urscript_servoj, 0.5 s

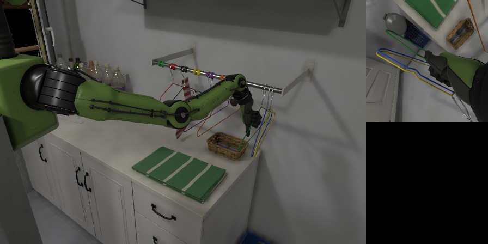R joints 56 37 45 -77 -101, 592 -644 1224, 1 -91 -40, 42 37 -83, 0, tips 54 100 78, 23 46 56, 5 45 54, -12 42 47. Torso joints 929. Base. Camera -416 -718 1733, 82 35 -46, 40 -92 2
servoj([0.9815, 0.6440, 0.7836, -1.3508, -1.7697])
rq_move(255)
set_thumb([0.054, 0.100, 0.078])
set_index([0.023, 0.046, 0.056])
set_middle([0.005, 0.045, 0.054])
set_ring([-0.012, 0.042, 0.047])
set_torso([0.929])
set_base([0.000, 0.000, 0.0000])

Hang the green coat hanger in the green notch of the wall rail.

servoj([0.9953, 0.6336, 0.8057, -1.4028, -1.7601])
set_index([0.023, 0.049, 0.056])
set_middle([0.005, 0.047, 0.053])
set_ring([-0.012, 0.044, 0.046])
set_base([0.000, 0.000, -0.0002])
